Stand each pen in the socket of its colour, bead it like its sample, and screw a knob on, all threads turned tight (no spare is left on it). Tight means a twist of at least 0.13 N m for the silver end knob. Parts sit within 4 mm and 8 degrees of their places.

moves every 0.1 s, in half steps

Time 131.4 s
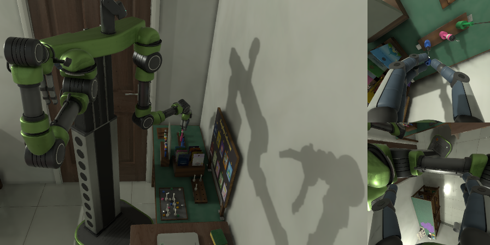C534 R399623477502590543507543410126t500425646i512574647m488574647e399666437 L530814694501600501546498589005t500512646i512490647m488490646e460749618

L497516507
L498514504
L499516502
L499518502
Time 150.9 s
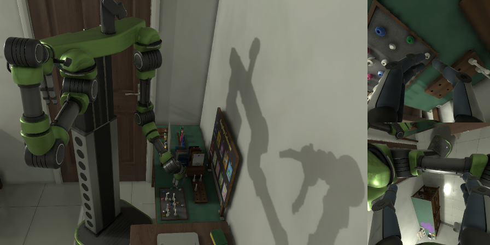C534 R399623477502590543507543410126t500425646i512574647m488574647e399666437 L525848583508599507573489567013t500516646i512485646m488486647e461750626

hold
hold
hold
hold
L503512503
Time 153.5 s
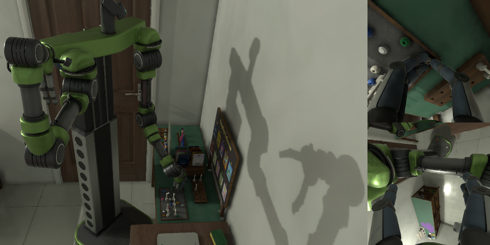C534 R399623477502590543507543410126t500425646i512574647m488574647e399666437 L526854583508599507573489567002t500512646i512491647m488493646e464750622

L498464504
L498472504
hold
L499492502
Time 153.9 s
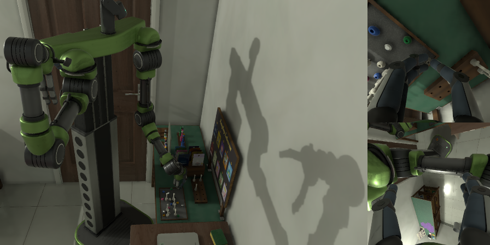C534 R399623477502590543507543410126t500425646i512574647m488574647e399666437 L525849584508599507573489567002t500511646i512491647m488493646e462750625

hold
hold
hold
L502480510503502499500
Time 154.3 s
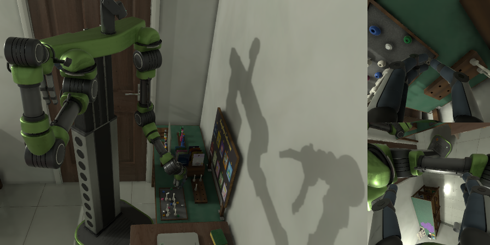C534 R399623477502590543507543410126t500425646i512574647m488574647e399666437 L526849583508599507573489567002t500511646i512491647m488493646e462750625

L505456519505502498500
L508418536511502496500
L510386552512502497500
L512360568511500500500
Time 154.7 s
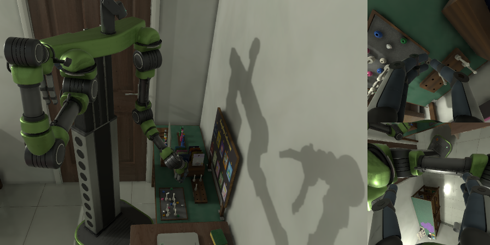C534 R399623477502590543507543410126t500425646i512574647m488574647e399666437 L527836589510599512574485565002t500511646i512490647m488493646e458749630

L514348580509496504500
L515348596502490510500
L515356611498484514500
L517376632495478517500
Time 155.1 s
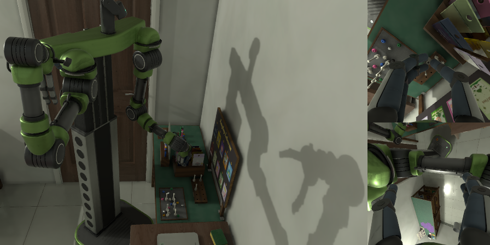C534 R399623477502590543507543410126t500425646i512574647m488574647e399666437 L529813603504599513571488569002t500511646i512490647m488493646e448747635

L517398649492476518500
L514428665490472518500
L510454679492472514500
L504482684493472510500
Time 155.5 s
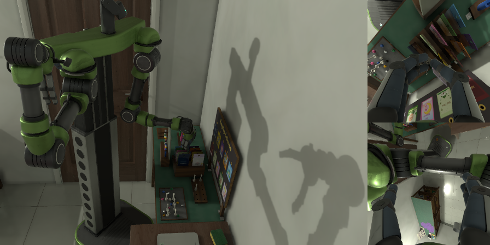C534 R399623477502590543507543410126t500425646i512574647m488574647e399666437 L531802628493599507561499579002t500511646i512490647m488493646e441746628

L497502688495472507500
L491518688497476503500
L487530686499478497500
L484534685501484492500
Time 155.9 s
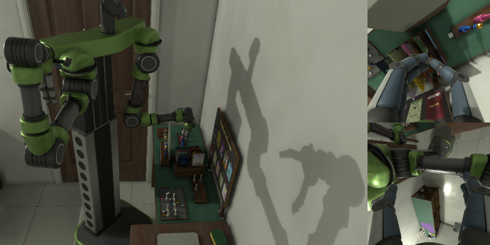C534 R399623477502590543507543410126t500425646i512574647m488574647e399666437 L531803653490599503551502586002t500511646i512490647m488493646e443747618

L486534684504488485500
L490528681509492480500
L494524671513496475500
L498526641513498480500
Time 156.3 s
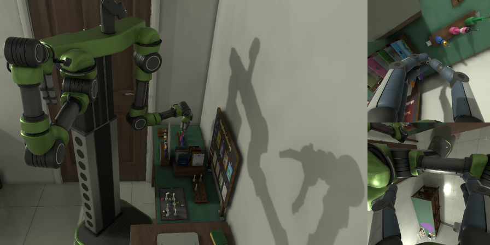C534 R399623477502590543507543410126t500425646i512574647m488574647e399666437 L529808683500600506546495588002t500511646i512490647m488493646e451748613

L499530604
L499524563
L499516532503500497500
hold
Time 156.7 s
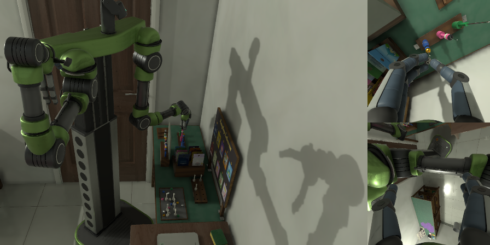C534 R399623478502590543507543410126t500425646i512574647m488574647e399666437 L530812693504600509546490588002t500511646i512490647m488493646e456749615

hold
hold
hold
L499508506506500496500
L500514511511500494500
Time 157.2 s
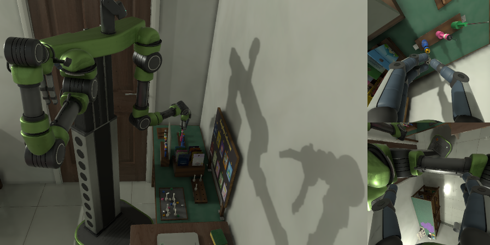C534 R399623477502590543507543410126t500425646i512574647m488574647e399666437 L529812693505599510546489588002t500511646i512490647m488493646e456749615

L500516511
L499514506506500496500
L500514504
L498514504
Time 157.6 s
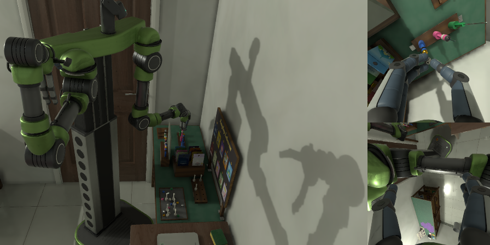C534 R399623477502590543507543410126t500425646i512574647m488574647e399666437 L530814694508599514546484588002t500511646i512490647m488493646e455749614

L498516504
L499518502
L499524502
L499530502
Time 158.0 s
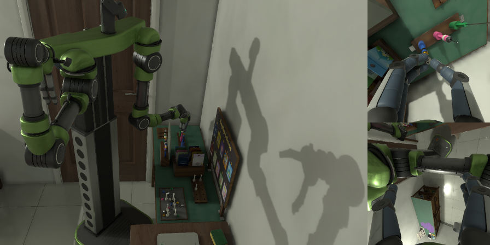C534 R399623477502590543507543410126t500425646i512574647m488574647e399666437 L529817695508599514545484588002t500511646i512490647m488493646e455749614

L499534502
L499534502
L497526501
hold
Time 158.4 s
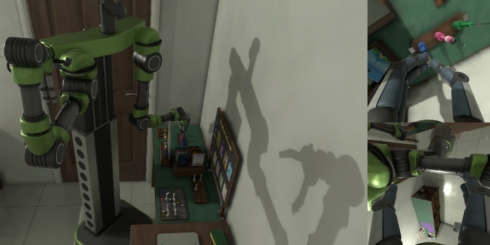C534 R399623477502590543507543410126t500425646i512574647m488574647e399666437 L529822694508599514545484588002t500511646i512490647m488493646e456749615

hold
hold
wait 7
Lt500498500m500501500
Lt500499500i500501500
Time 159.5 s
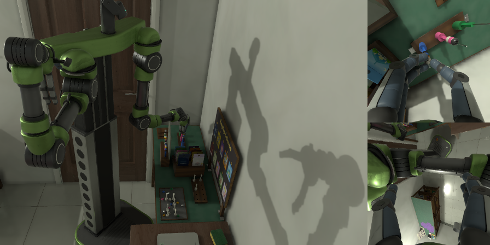C534 R399623477502590543507543410126t500425646i512574647m488574647e399666437 L529823694508599514545484588003t500512646i512490647m488493647e456749615

Lt500501500i500499500m500499500
Lt500502500i500498500m500498500
Lt500503500i500496500m500496500
Lt500504500i500495500m500495500
hold
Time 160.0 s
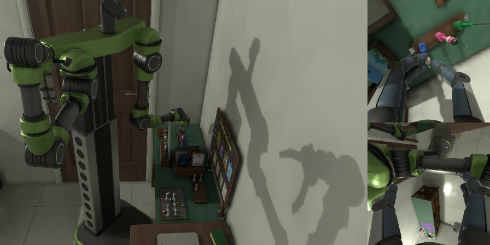C534 R399623477502590543507543410126t500425646i512574647m488574647e399666437 L529823694508599514545484588009t500515646i512487647m488490646e456749615

Lm500495500
L501498503t500500499m500497500
L501482503i500501500
L500460500i500501500
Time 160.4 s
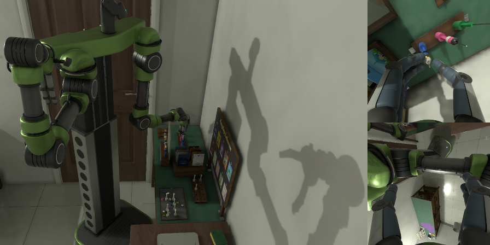C534 R399623477502590543507543410126t500425646i512574647m488574647e399666437 L529822694508599514545484588013t500516645i512485647m488486647e456749615

L501434478498500506500
L501414452495502511500
L502418409491502520500
L499434371488502528500
